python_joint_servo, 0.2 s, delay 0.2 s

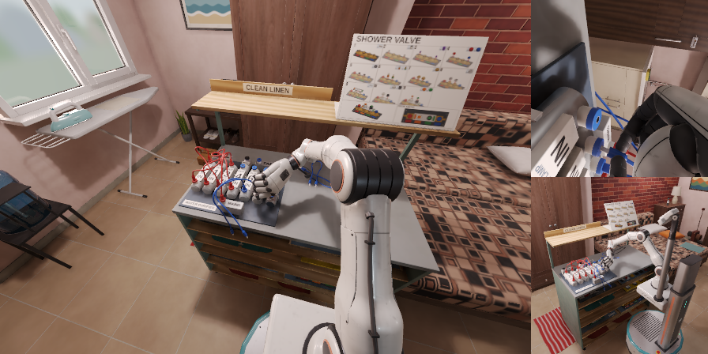R joints -13 37 87 17 115 121, 534 354 963, 7 85 -52, -100 7 -2, 0, tips 25 51 154, 26 79 157, 9 64 89, -14 62 79, -32 59 72. Torso joints 470. Base. Head 14 43. Camera 22 177 1541, 71 17 -69, 23 -97 0
arm.servo_j([-0.229, 0.641, 1.521, 0.305, 2.007, 2.105])
arm.gripper.move(0.000)
arm.move_thumb(0.025, 0.051, 0.154)
arm.move_index(0.026, 0.079, 0.157)
arm.move_middle(0.009, 0.064, 0.089)
arm.move_ring(-0.014, 0.062, 0.079)
arm.move_little(-0.032, 0.059, 0.072)
torso.move(0.470)
base.move(0.000, 0.000, 0.000)
head.move(0.236, 0.757)

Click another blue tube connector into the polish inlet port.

arm.servo_j([-0.224, 0.643, 1.523, 0.300, 2.010, 2.100])
arm.move_thumb(0.028, 0.067, 0.147)
arm.move_index(0.029, 0.064, 0.149)
arm.move_ring(-0.014, 0.062, 0.078)
arm.move_little(-0.031, 0.059, 0.072)
